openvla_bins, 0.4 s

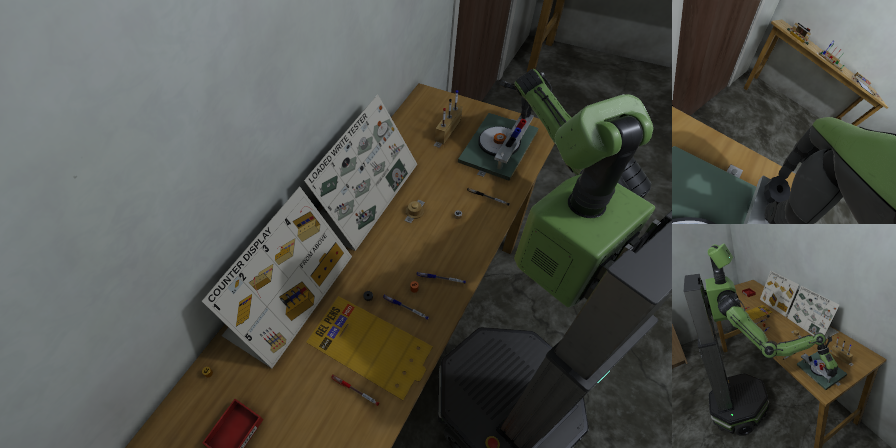R 674 -395 1691, 11 59 80, 63 -66 40, 19, tips 15 21 125, 16 67 126, 7 45 69, -10 41 61. Base. Camera 1294, -11 -59 -80

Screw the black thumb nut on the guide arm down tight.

128 128 128 128 128 128 17 117 136 127 139 120 127 128 128 128 128 128 128 128 128 128
